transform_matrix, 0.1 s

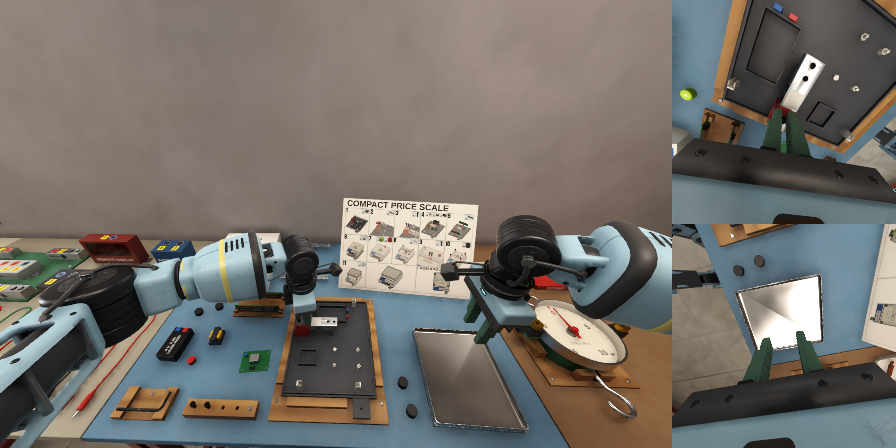R 388 -265 185, 0 1 -100, 100 1 0, 33. L 473 90 79, -1 -1 -100, -97 -23 1, 8. Base. Camera 118 3 601, 84 3 -55, 3 -100 0
right matrix: -0.011 1.000 0.005 0.388 1.000 0.011 0.007 -0.265 0.007 0.005 -1.000 0.185; gripper: 0.033
left matrix: 0.234 -0.972 -0.006 0.473 -0.972 -0.234 -0.006 0.090 0.004 0.008 -1.000 0.079; gripper: 0.008
base: 0.000 0.000 0.000

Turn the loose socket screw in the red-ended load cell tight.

right matrix: -0.011 1.000 0.004 0.388 1.000 0.011 0.007 -0.265 0.007 0.004 -1.000 0.185
left matrix: -0.219 -0.976 -0.008 0.470 -0.976 0.219 -0.002 0.091 0.004 0.007 -1.000 0.079; gripper: 0.005
